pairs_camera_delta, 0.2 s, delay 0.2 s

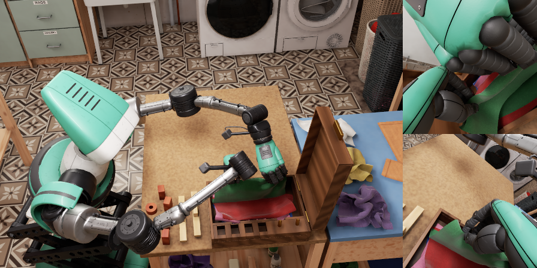R 88 149 1345, -1 71 71, -6 -71 71, 0, tips 14 46 122, 22 56 126, 3 47 125, -12 47 122, -28 49 110. L 224 145 1357, 35 64 68, -7 -71 70, 0, tips 14 -37 125, 19 -50 125, 4 -49 126, -12 -47 122, -27 -49 109. Base. Camera 1171, -4 -72 -70

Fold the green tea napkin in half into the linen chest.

R: position x=+0 y=-6 z=+3 rotation rx=+1.0 ry=+0.0 rz=-0.1 thumb thumb_x=+3 thumb_y=+11 thumb_z=-5 index index_x=-1 index_y=-10 index_z=-4 middle middle_x=+1 middle_y=-3 middle_z=-1 ring ring_x=+0 ring_y=+1 ring_z=+0 | L: position x=+0 y=-8 z=+4 rotation rx=+0.8 ry=-0.5 rz=+0.1 thumb thumb_x=+3 thumb_y=-20 thumb_z=-7 index index_x=+0 index_y=+11 index_z=-4 middle middle_x=+1 middle_y=+7 middle_z=-3 ring ring_x=+0 ring_y=+0 ring_z=+0 | base forward=+0 left=+0 turn_left=+0.0
